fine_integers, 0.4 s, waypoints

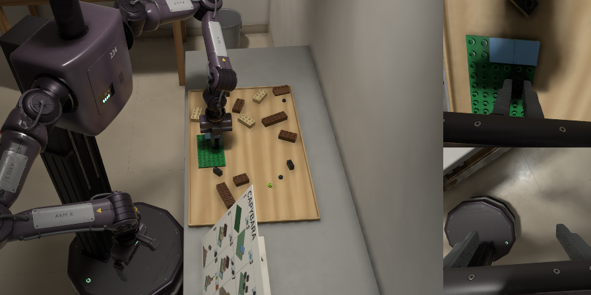R 306 -298 68, 0 0 -100, 0 -100 0, 110. L 337 247 33, 0 0 -100, 90 44 0, 15. Base. Camera 824 -846 1286, -27 63 -73, 93 37 -3
30561,-29782,6833,31414,-13,-64,11000,33666,24657,3269,16607,26658,26,1455,0,0,0

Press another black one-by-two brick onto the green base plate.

30587,-29801,6815,31415,-12,-62,11000,33618,24640,3770,16607,26651,2,2955,1,-7,-2
